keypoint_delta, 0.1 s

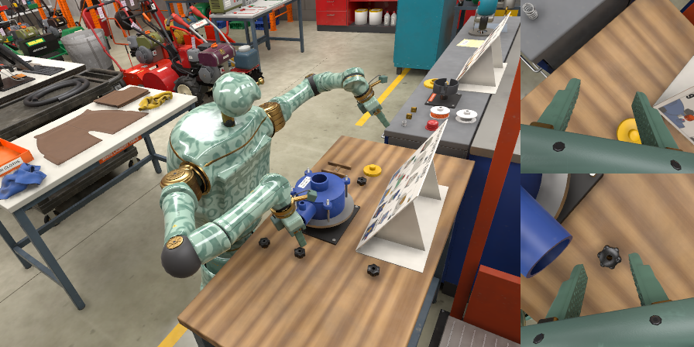R 8 779 780, 23 97 10, 40 0 -92, 48. L 385 691 1269, 55 83 -1, -1 -1 -100, 60. Base. Camera 1717, -8 57 82, 99 13 0

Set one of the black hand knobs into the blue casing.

R500514502500501498500501498 L500500500 B500500500
